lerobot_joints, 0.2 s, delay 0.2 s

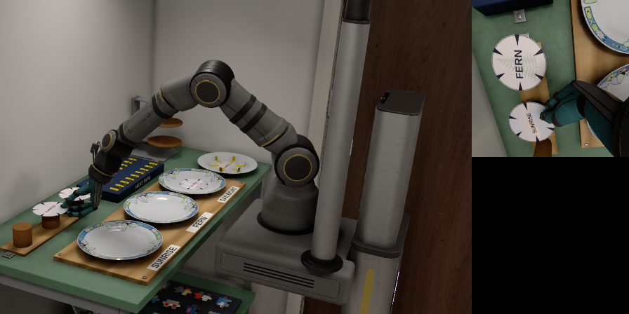R joints -22 44 -19 94 56 29 110, 608 116 44, 75 51 -42, -35 -24 -91, 0, tips 13 31 104, 17 43 105, 3 43 105. Torso joints 539. Base. Camera -238 1326 731, 30 -89 -34, -94 -34 8
{"j1.pos": -22.1, "j2.pos": 43.9, "j3.pos": -18.9, "j4.pos": 93.7, "j5.pos": 56.4, "j6.pos": 28.5, "j7.pos": 110.1, "grip.pos": 0, "thumb_x.pos": 13.0, "thumb_y.pos": 31.3, "thumb_z.pos": 104.5, "index_x.pos": 17.5, "index_y.pos": 42.9, "index_z.pos": 105.4, "middle_x.pos": 3.4, "middle_y.pos": 43.0, "middle_z.pos": 105.5, "t1.pos": 539.2, "forward.pos": 0.0, "left.pos": 0.0, "turn_left.pos": 0.0}

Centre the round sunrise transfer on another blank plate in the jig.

{"j1.pos": -22.7, "j2.pos": 42.9, "j3.pos": -19.8, "j4.pos": 93.8, "j5.pos": 55.5, "j6.pos": 29.3, "j7.pos": 111.2, "grip.pos": 0, "thumb_x.pos": 13.0, "thumb_y.pos": 35.6, "thumb_z.pos": 103.6, "index_x.pos": 17.5, "index_y.pos": 37.8, "index_z.pos": 104.3, "middle_x.pos": 3.4, "middle_y.pos": 42.1, "middle_z.pos": 104.4, "t1.pos": 539.2, "forward.pos": -0.1, "left.pos": -0.1, "turn_left.pos": 0.0}
